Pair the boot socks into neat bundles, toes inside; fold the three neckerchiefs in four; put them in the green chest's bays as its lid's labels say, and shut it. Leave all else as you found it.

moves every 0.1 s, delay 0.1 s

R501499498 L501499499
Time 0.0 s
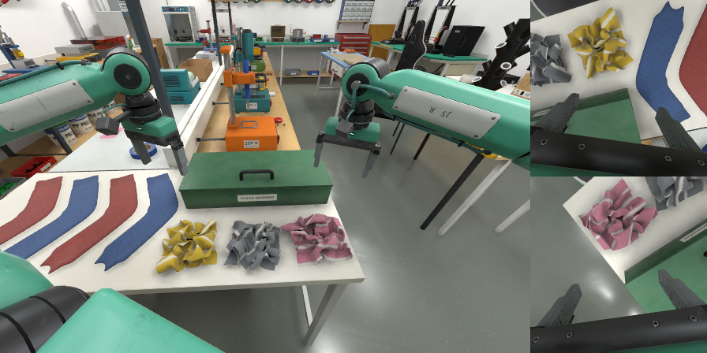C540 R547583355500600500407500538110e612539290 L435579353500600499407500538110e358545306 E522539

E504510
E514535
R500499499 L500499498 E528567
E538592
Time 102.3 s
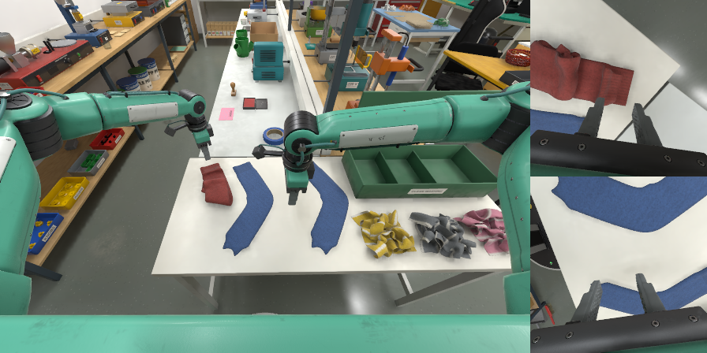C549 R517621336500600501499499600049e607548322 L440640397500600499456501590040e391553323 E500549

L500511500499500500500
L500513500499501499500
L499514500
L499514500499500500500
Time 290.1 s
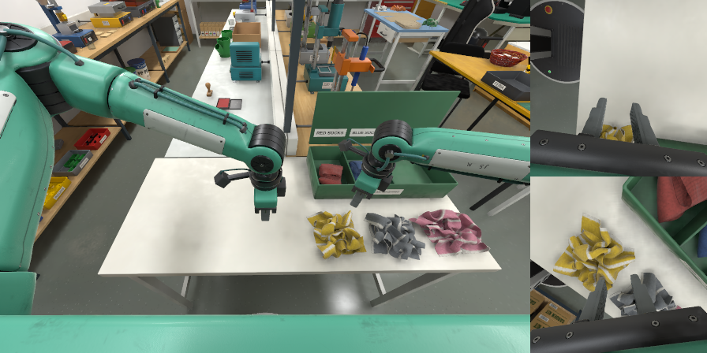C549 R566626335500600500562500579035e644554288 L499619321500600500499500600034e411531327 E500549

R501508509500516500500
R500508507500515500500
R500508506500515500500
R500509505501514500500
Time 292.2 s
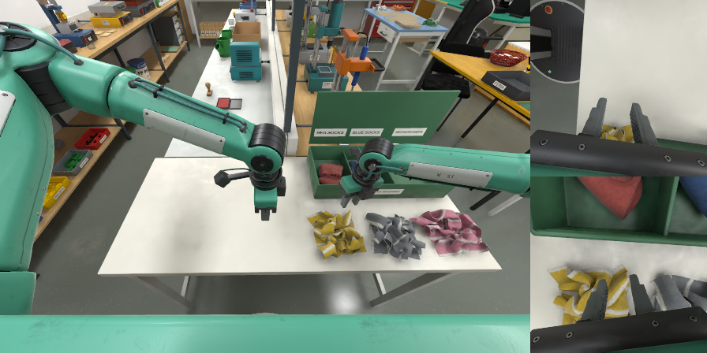C549 R568645343499600500596501527032e642562292 L499618321500600500499500600034e411531327 E500549

R500510498500487500500
R501510499500487500496
R500510499500487501500
R500509498500489501500
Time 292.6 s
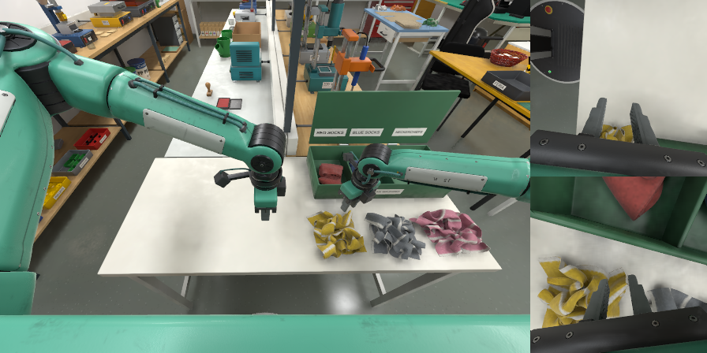C549 R568650343498600499588502548028e641565292 L499618321500600500499500600034e411531327 E500549

R500508498500493500500
R499507499
R499507499
R499507499
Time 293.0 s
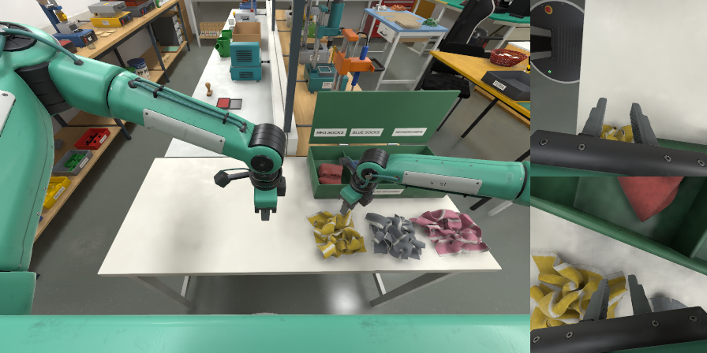C549 R569653343498600499585502553028e641566293 L499618321500600500499500600034e411531327 E500549

R499507499
R499506499
R499505499
R499504499
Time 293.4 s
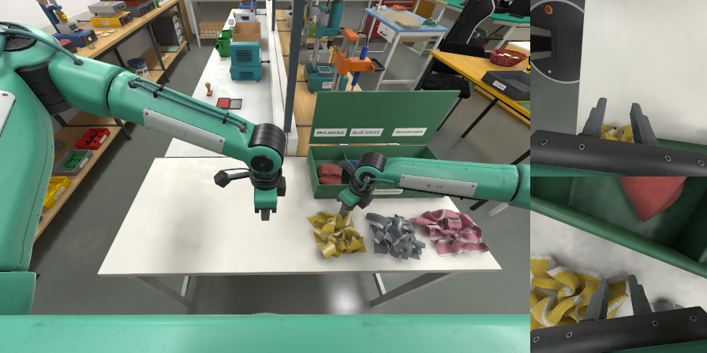C549 R569657343498600499585502553028e641567293 L499618321500600500499500600034e411531327 E500549

R499502499
R499501500
hold
R499499499
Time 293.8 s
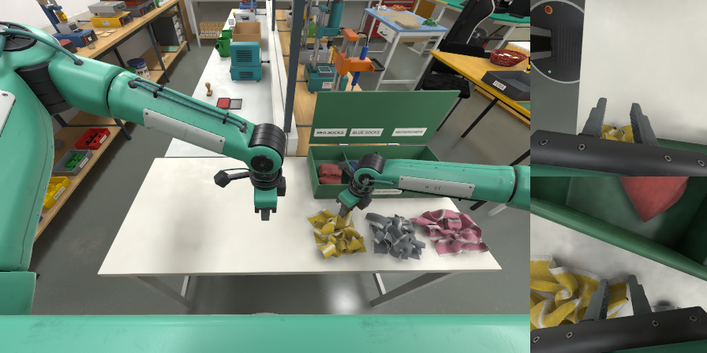C549 R569658343498600499585502553028e640568293 L499618321500600500499500600034e411531327 E500549

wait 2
R499499499
R499500499
R499501499
R499502499
R499502499
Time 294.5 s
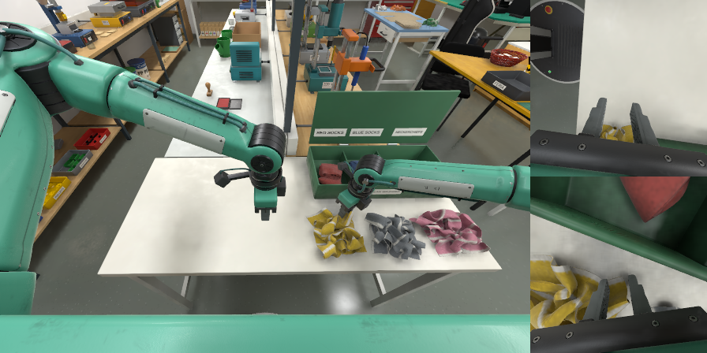C549 R569659343498600499585502553028e640568293 L499618321500600500499500600034e411531327 E500549

R499502499
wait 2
R499502499500500500500
hold
R500501499
hold
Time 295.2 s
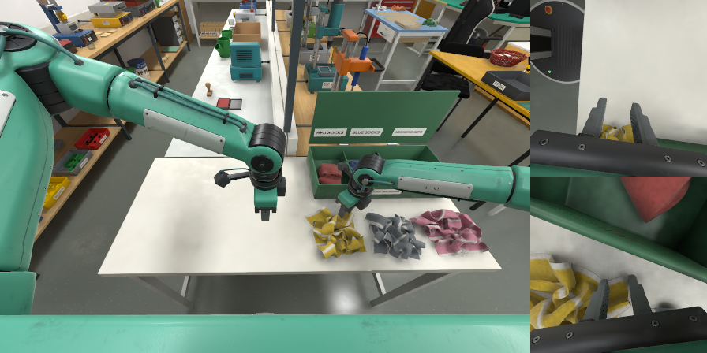C549 R569659343497600498585503553028e640569294 L499618321500600500499500600034e411531327 E500549

hold
hold
R499502499
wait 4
R499501498500500499496
R498501498
R498502498500500500495
R497501497
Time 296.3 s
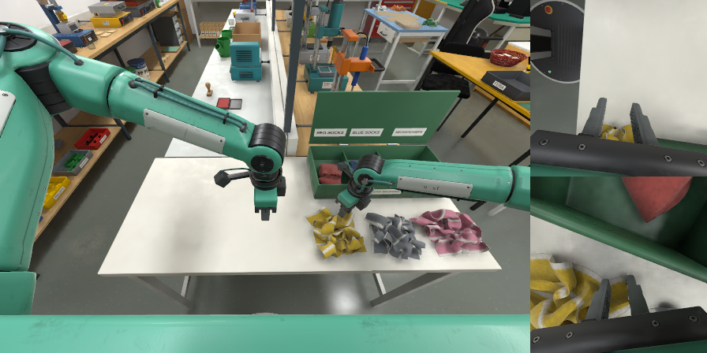C549 R568659343498600498585503553019e640569294 L499618321500600500499500600034e411531327 E500549

R497501497501500499493
R497502497
R497502497500500500497
R497502497500500500500
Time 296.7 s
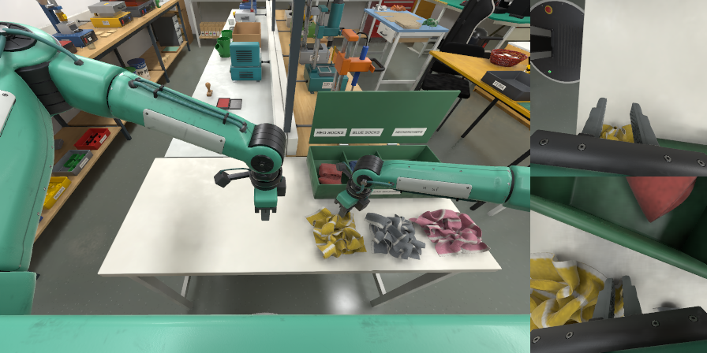C549 R567659342498600499585503553008e640569294 L499618321500600500499500600034e411531327 E500549

R498502497500500500497
R497502497
R497502497
R497501497500500499500
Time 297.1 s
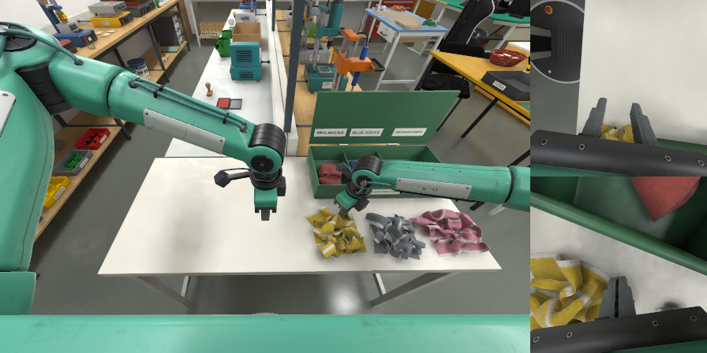C549 R566659342497600498585503553002e640569294 L499618321500600500499500600034e411531327 E500549

hold
R499502498
hold
hold
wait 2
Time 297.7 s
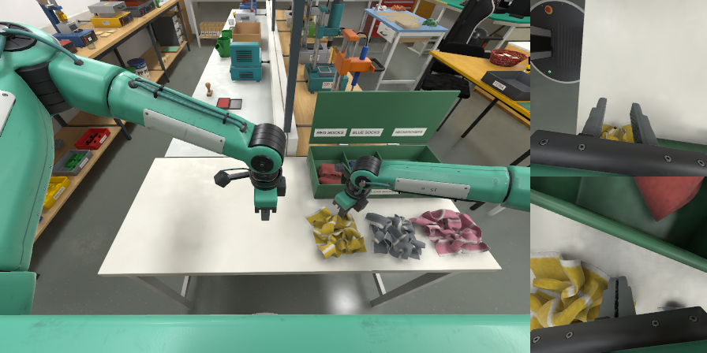C549 R566659341498600498585503553002e639569295 L499618321500600500499500600034e411531327 E500549

R500500498500501500500 L501500500500506500500
R500498498500502501500 L503501502500513500500
R501494498500502501500 L506503504500515500500
R501490498500502501500 L508504505500515500500
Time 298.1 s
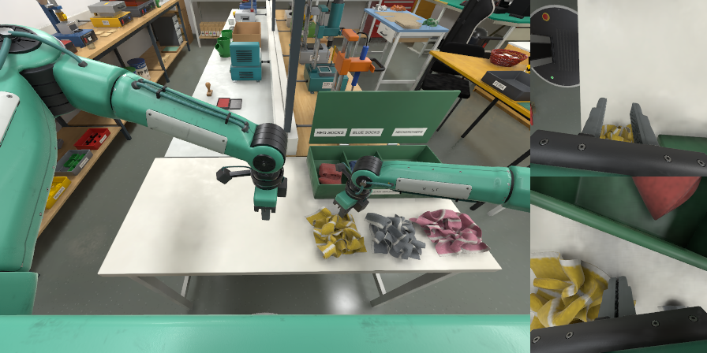C549 R566658341497600498586504552002e640569294 L500619322500600499511501599034e412532327 E500549

R501488499500502501500 L511506506500515500500
R502488499500502501500 L513507508501515500500
R503488499500502500500 L515508509501515500500e516507505
R503489499500503500500 L516509510500515500497e517507505
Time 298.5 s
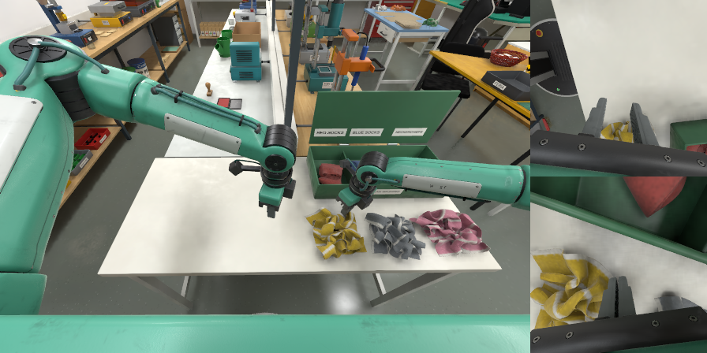C549 R567653341496600498587505549002e642567291 L506622326500600500536500593034e418536330 E500549

R503491499500503501500 L517510510500515500500
R504493499500504502500 L517510510500514500500
R505493499499505503500 L517510510500515499500
R507493498499505503500 L516509509501515499500
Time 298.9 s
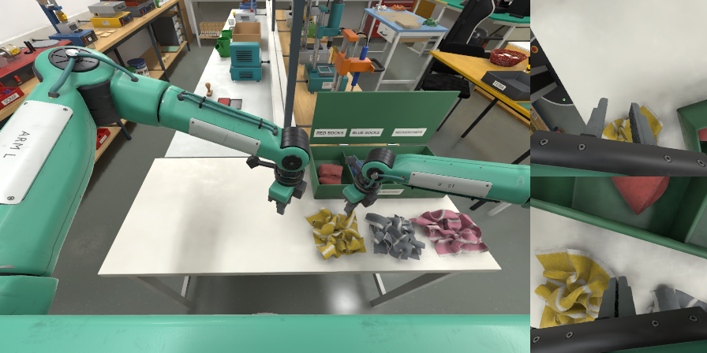C549 R569650341493600498590508543002e644566288 L514628331500600499556501583031e426541332 E500549

R508493498500504502500 L515509507501515500500
R510492498500504502500 L514509506500514500500
R510492498500505502500 L514511506500512499500
R511494498500505502500 L513511505501510499497
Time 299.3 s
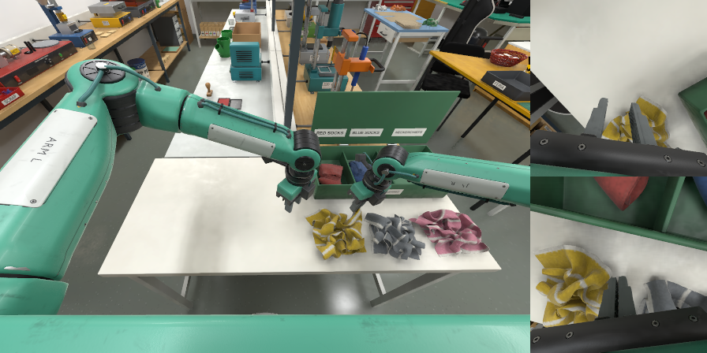C549 R574647340489599498592511537002e647565283 L520632334500600499572500570031e432546333 E500549

R511494498500505502500 L513512504501510499497e517508501
R511494498499505502500 L514513504501510499500
R510494498499504502500 L515513504501510499500
R511494499500504502500 L515514504500509500500
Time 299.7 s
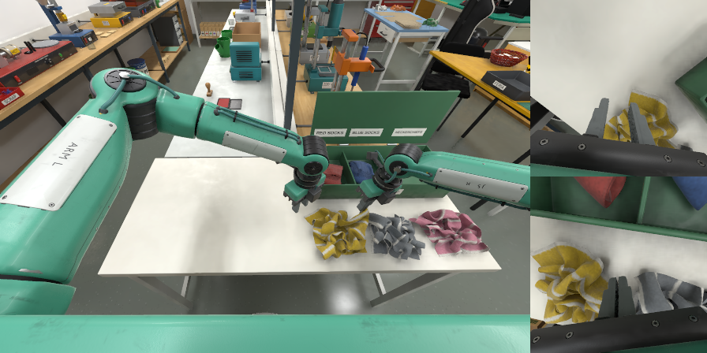C549 R579645340486599498594514530002e650564278 L527638336501600500582499558028e439550333 E500549

R509495499500505502500 L513514504500509500500
R508495498500505502500 L512513503501510499500
R507496498500505502500 L510511502501510499500
R505496498499504503500 L509509502501509499500
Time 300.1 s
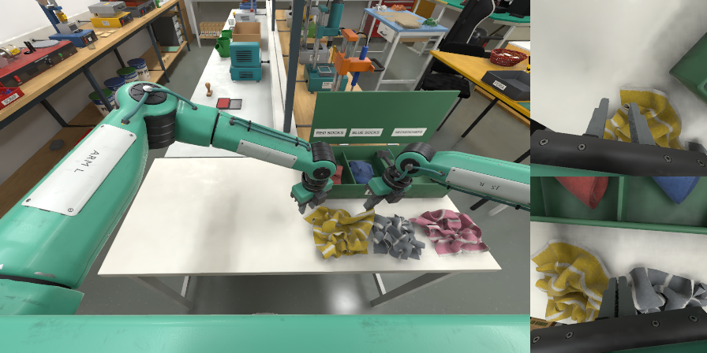C549 R582644340483599500596517524002e651564274 L532643338501600501588499547028e443554333 E500549

R503497498499504503500 L506506501500509499500
R502498499500504502500 L504504500500509499500
R500499499500503501500
hold
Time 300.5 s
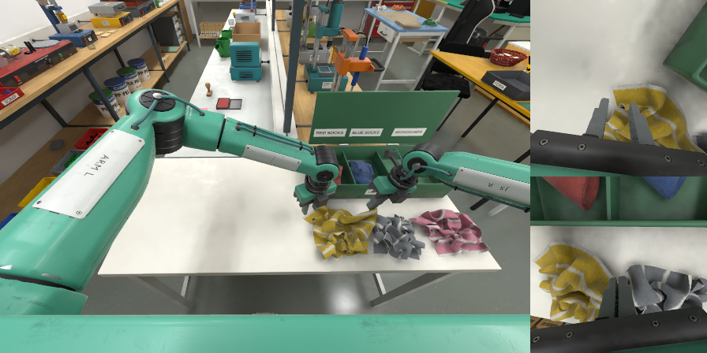C549 R584643340479598500596520518002e653563271 L535646338502600500594498535028e446557333 E500549

hold
L498501500500496500500
L498504500501492500500
L498508499501490500500
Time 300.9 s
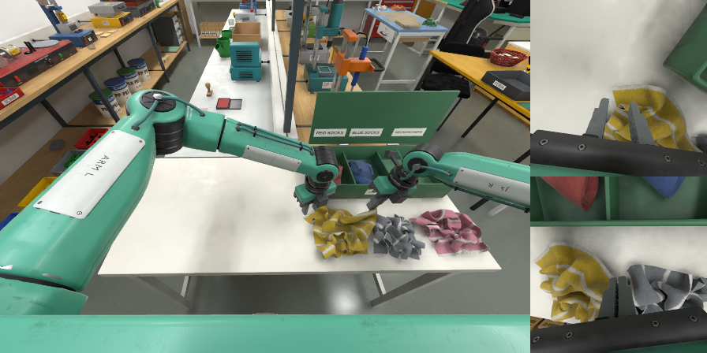C549 R584643340479598500596521518002e653563271 L534647339502600501592498539028e446558333 E500549

L497511499500490500500e504504500
Re499498503 L497511499500490500500e503504499
L498510500500491500500
L499509499
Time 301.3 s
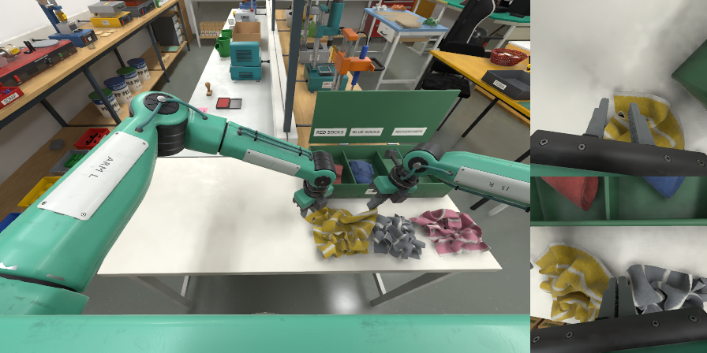C549 R584643340479598500596521518002e653563271 L534652339502600501585498553028e447560333 E500549

L498509498500498500500
L499507499
L499507500
L499506499
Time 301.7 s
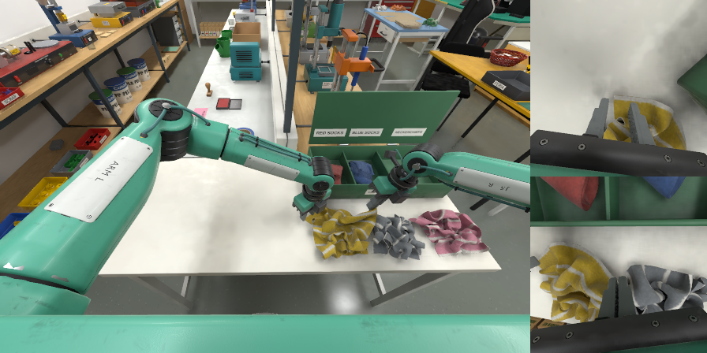C549 R584643340479598500596521518002e653563271 L534656339502600501584498555028e447562333 E500549

L499505499
L499504499
L499502499
hold
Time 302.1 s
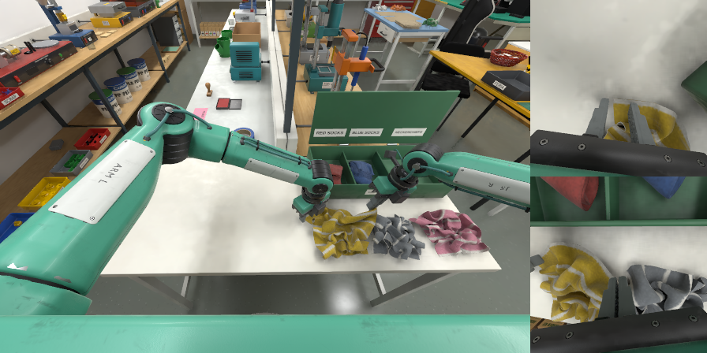C549 R584643340479598500596521518002e653563271 L534658339502600501584498555028e448564333 E500549

hold
L499500499
L499501499
L499501499
L499501499
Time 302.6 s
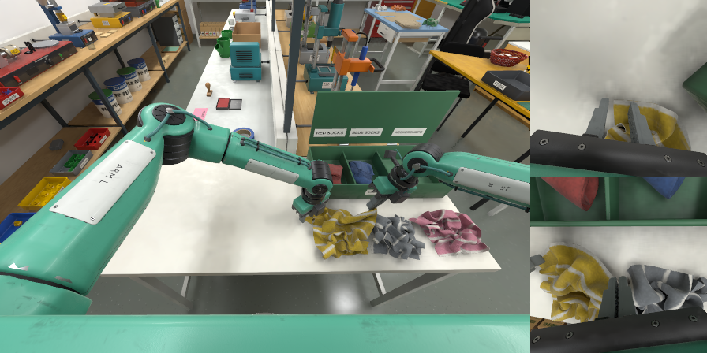C549 R584643340479598500596521518002e653563271 L534659339502600501584498555028e448564333 E500549

L499501499
L500501499
L500502499
L499502499
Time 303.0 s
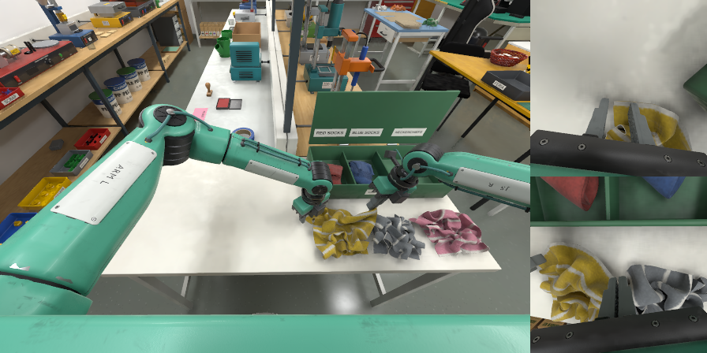C549 R584643340479598500596521518002e653563271 L534660339502600502584498555028e448565333 E500549

L499502499
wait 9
L499501499500500500495
L500501500
L501502500500500500495
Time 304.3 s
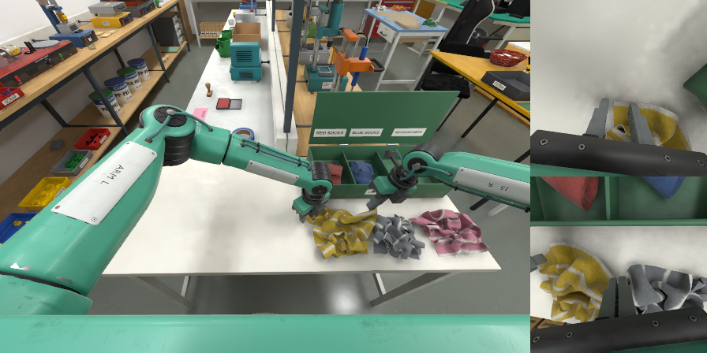C549 R584643340479598500596521518002e653563271 L534660339502600502584497555023e448565333 E500549

L501501500
L501502500500500500494
L501502501
L501502501500500500496
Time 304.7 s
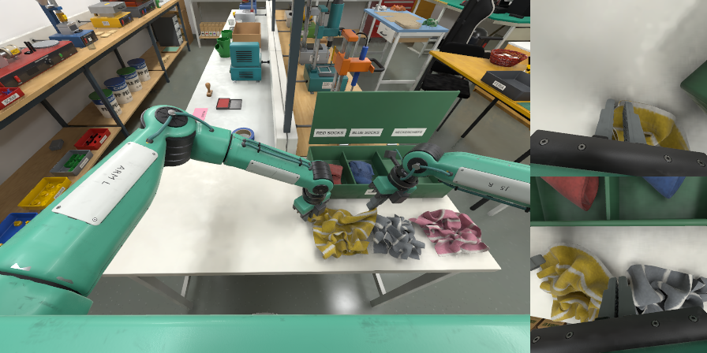C549 R584643340479598500596521518002e653563271 L535660340502600502584497555013e449565333 E500549

L502501501
L502502501500500500495
L501502500
L500502500
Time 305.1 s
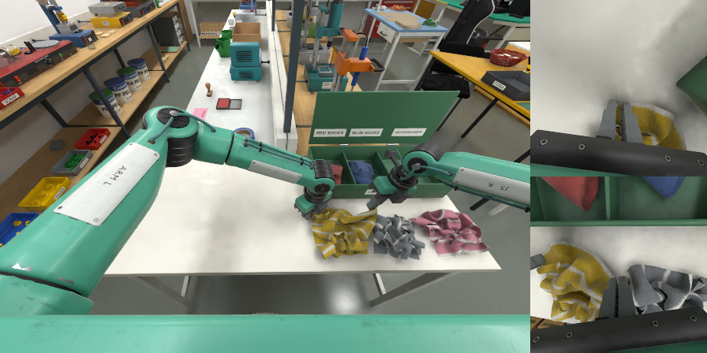C549 R584643340479598500596521518002e653563271 L536660341502600502584497554008e450566333 E500549

L500502500
L500502500
hold
hold
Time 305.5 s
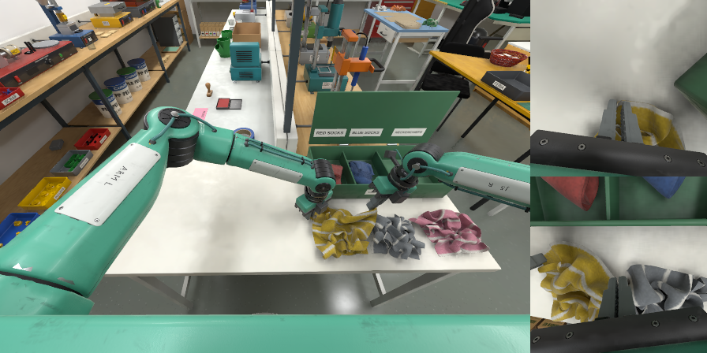C549 R584643340479598500596521518002e653563271 L537659341502600502584497554008e450566333 E500549

L499502499
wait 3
L499500499
hold
L499500500500500501495
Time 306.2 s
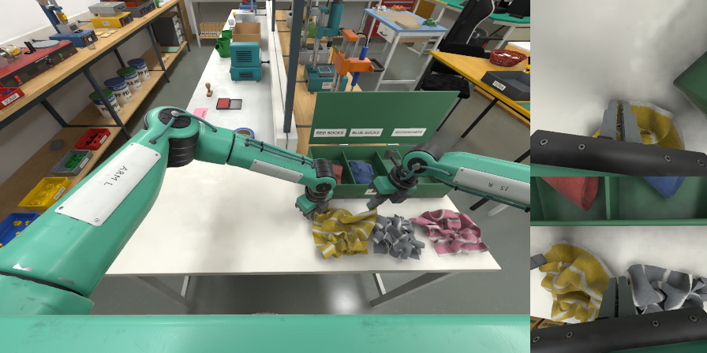C549 R584643340479598500596521518002e653563271 L537659341502600502584497554002e450566333 E500549

R499498499 L498498499
L498495499
L499494499500501499500
L499492499500502498500
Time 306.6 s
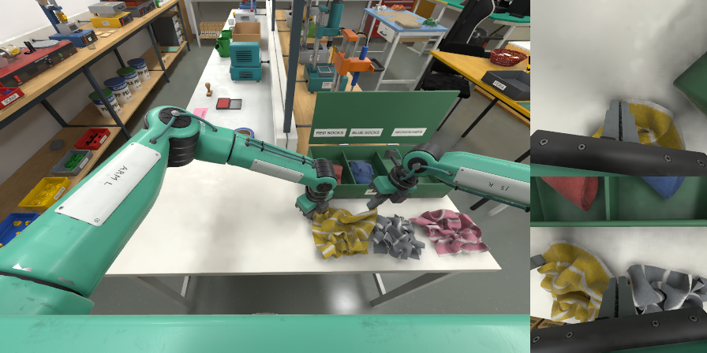C549 R584643340479598500596521518002e653563271 L536659341502600502584498554001e450565332 E500549

L499491499
L499491499500502499500
L499492498
L499494499501502499500
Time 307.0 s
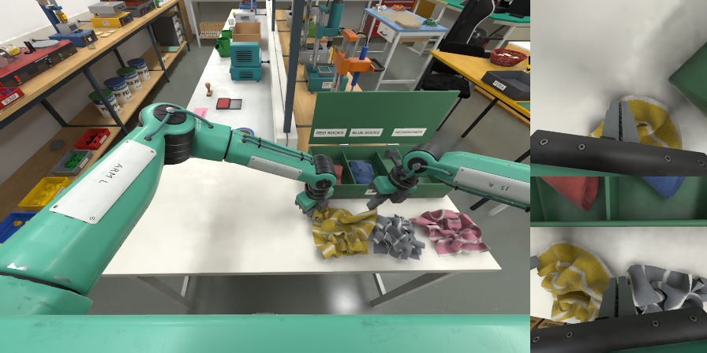C549 R584643340479598500596521518002e653563271 L536655341504600501585496552001e448563333 E500549

L499495499
L499497499
hold
hold
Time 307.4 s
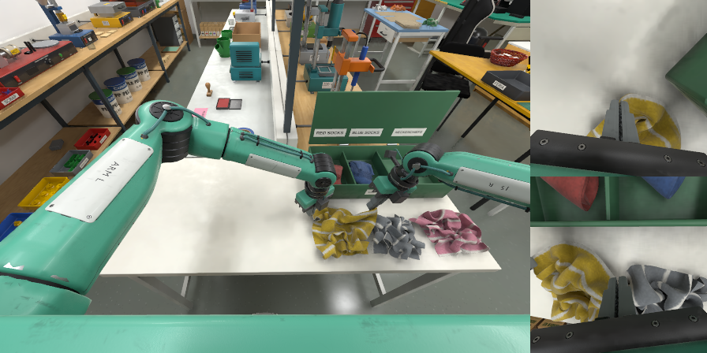C549 R584643340479598500596521518002e653563271 L536654341504600502586495551001e448563333 E500549

R499497499500501500500 L499497498500502498500
R498495498 L498493498500504497500
R497492497500502501500 L496488497500504496500
R496489497 L494484496500504496500
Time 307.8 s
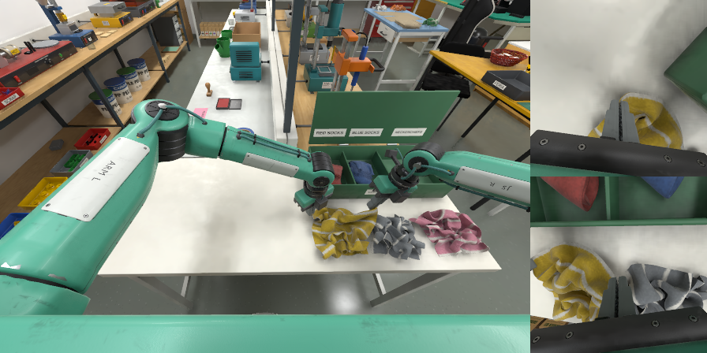C549 R584641339478598500596521516002e653562270 L536651340508600502588492547001e444562333 E500549

R495486496500502500500e500498500 L493480495500505496500e486488501
R494484496499502500500e500496501 L492476495500505496500
R494482496 L490473495500504496500
R494480495500501501500 L489471495501504496500
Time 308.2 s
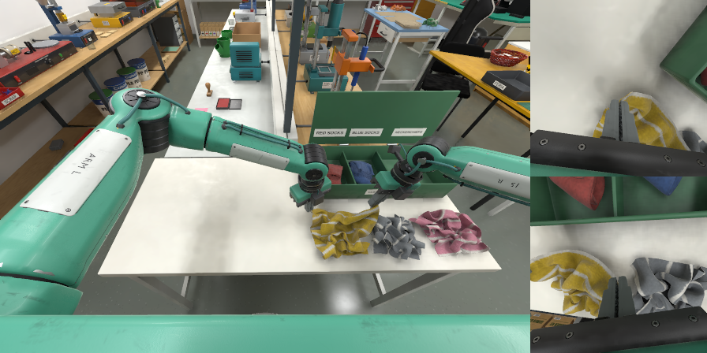C549 R582635338478598500597522514002e653561270 L533642338514599501590487541001e437556334 E500549

R493479495500502501500 L489470495501504497500
R493478496 L489470494500504497500
R492478496499502501500 L488469495500504496500
R492479496 L487471496500504496500e479486497
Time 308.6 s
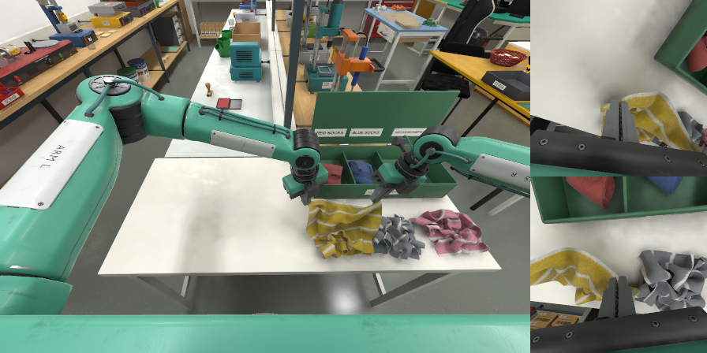C549 R579626337477597500597523511002e654559269 L528629337520598501591481536001e427550333 E500549

R492479497 L487472497500505496500
R492479498500502501500 L488474497500504497500
R491479499 L489474497500504497500
R491479498499501502500 L489476498501503497500
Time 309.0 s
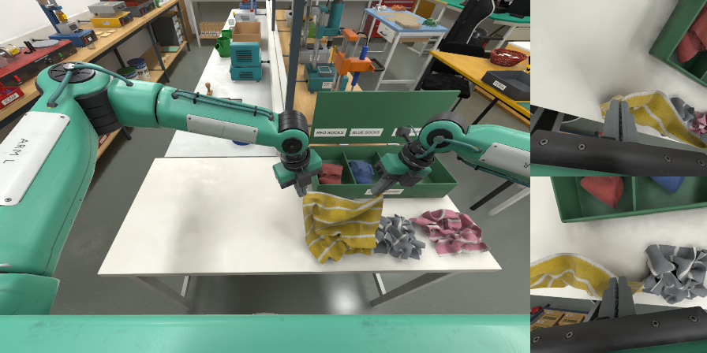C549 R576617336475597500597524509002e654557269 L524617336525597500592477530001e419544331 E500549

R490477499499501502500 L488475499501503497500
R489475499500502502500 L487475499501503498500e484489495
R488475499500502502500 L487475498501503498500e483487494
R488474498499501503500 L486474499501503498500
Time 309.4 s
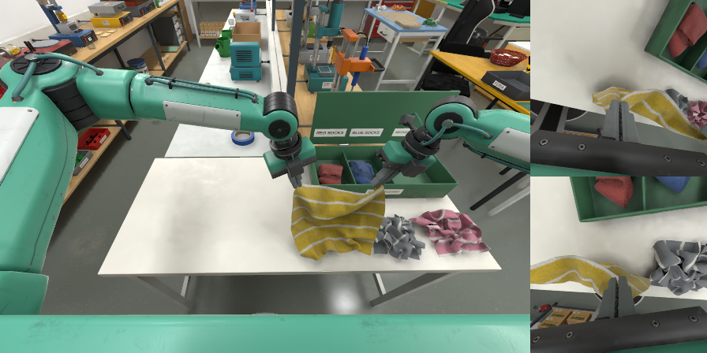C549 R573609336473596500596527506002e654556270 L519608336528596500593473526001e413541330 E500549

R488474498499501503500 L486474498501503498500
R487473499500501502500e496489508 L485474499501503498500
R486474499500501502500e495491510 L485475499501503497500
R485474499499501502500e495493511 L484476498501503497500
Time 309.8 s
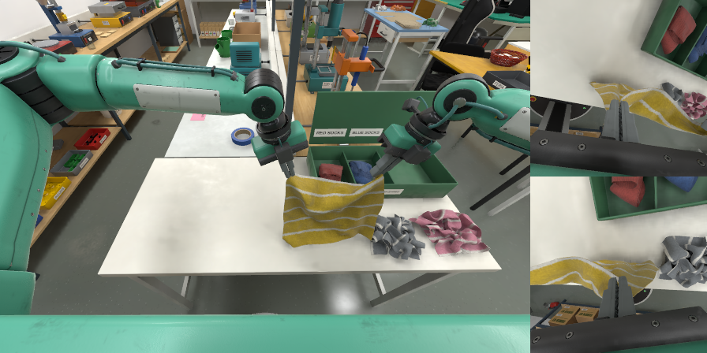C549 R567596336469595500595531505002e652552273 L513596336532595501593469521001e403536326 E500549

R484476498499502502500e495494511 L484477499501503498500
R484477499500502503500e494491510 L484478499500503498500
R484479499500501503500e494491510 L483481498500503498500
R484481499499501502500e494495512 L482483498501503498500
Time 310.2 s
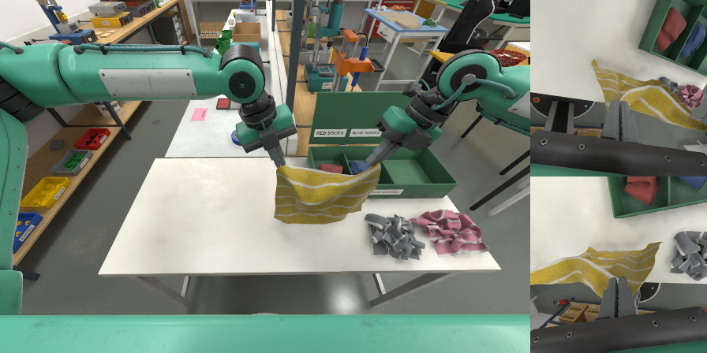C549 R561588336466594500594534502002e651549276 L507587336534594500592466518001e397534323 E500549

R482483498499501502500e493495513 L482484499501502497500
R482487498500501502500 L481487499501502497500
R480488499500501502500 L479489500501502498500
R478489501 L477490500
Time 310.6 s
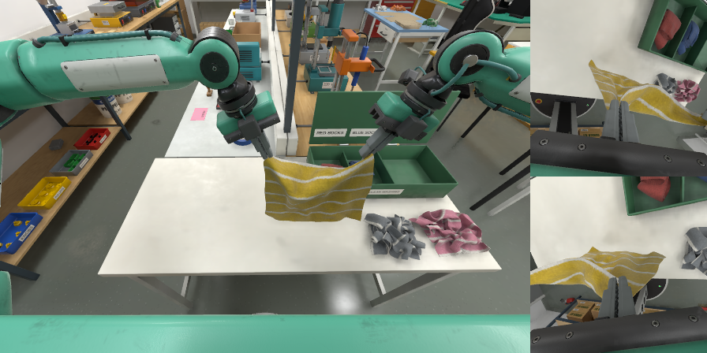C549 R554581336463593500593537501002e648546281 L499581336538593500592463514001e388534318 E500549

R475491503500500501500 L472490502500501499500
R471491504500500501500 L469491504e475503484
R468491504500500501500 L467492505500501499500e475501482
R467491505 L465491505e475505482
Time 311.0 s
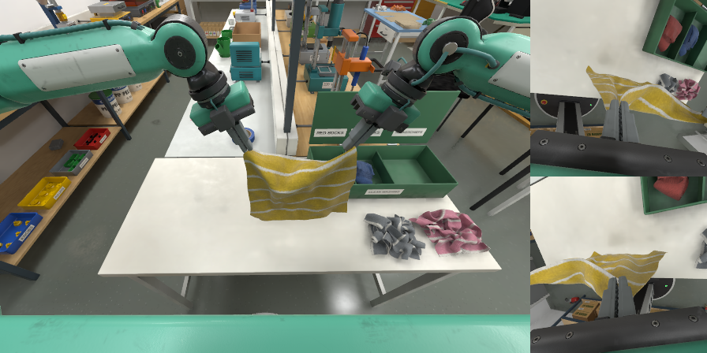C549 R541577338461592500592539500002e641543291 L485577338539592500591461513001e375535310 E500549

R466491506500500501500 L464492506501501500500e474508481
R466492507 L465493507501501499500e477507481
R467493507501500501500 L465493507
R468493507501500502500 L466493507500501499500
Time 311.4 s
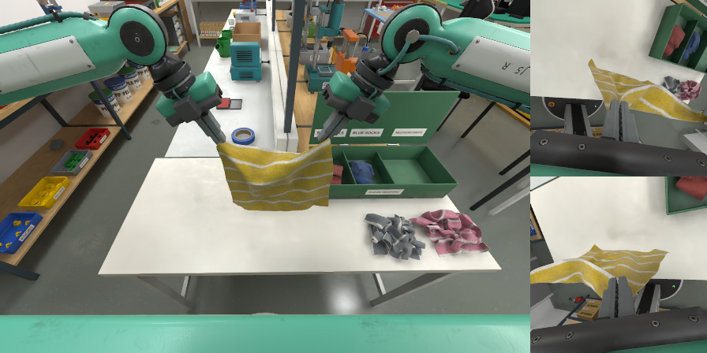C549 R527574342461592500592539501002e631539302 L470574341541591500591460512001e365538301 E500549

R470494507 L469494507
R473495506 L473494506501501500500
R477495505500500501500 L477495505501502499500
R482496503 L481496504e492501490
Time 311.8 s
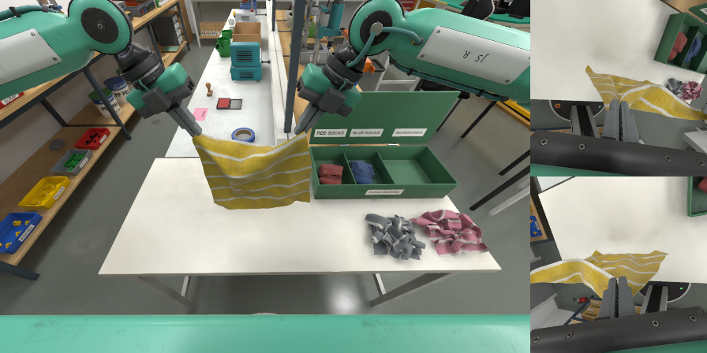C549 R515572345459591500591541501002e622537310 L458572344542591500591459509001e359541295 E500549

R488497502500500501500 L487497503e494501493
R493498501500501502500 L493498501e497502497
R497498500
R500499499 L500499499
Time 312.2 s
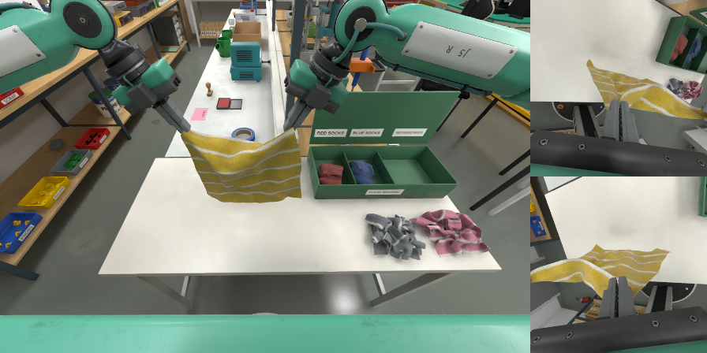C549 R511571346458591500591542500002e620536312 L454571346542591500590458509001e357541292 E500549

L501499499500501499500
hold
hold
hold
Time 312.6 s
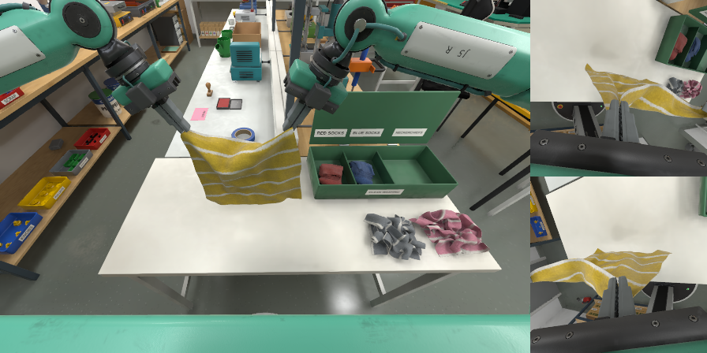C549 R511571346458591500591542500002e620536312 L454571346543590499590458509001e357542292 E500549

hold
L501499498
R502499499 L502499498
hold
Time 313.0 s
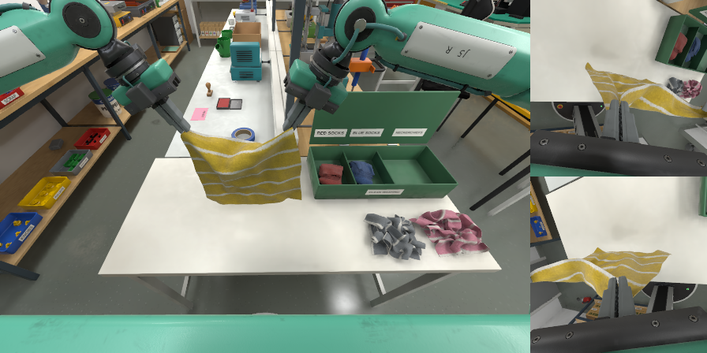C549 R511571346458591500591542500002e620536312 L454571346543590499590458509001e357542292 E500549

hold
hold
hold
hold
